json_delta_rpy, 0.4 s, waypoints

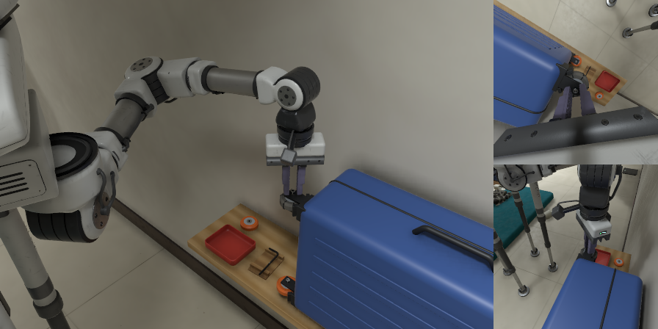R 657 -18 344, 1 0 -100, -90 43 -1, 16. Base. Camera 285 -598 878, 34 75 -57, 90 -43 -2

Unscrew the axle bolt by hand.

{"arm": {"position": {"x": 0.7, "y": -0.3, "z": 0.0}, "rotation": {"roll": 0.4, "pitch": 0.4, "yaw": -57.4}}, "base": {"forward": -0.1, "left": 0.1, "turn_left": 0.0}}
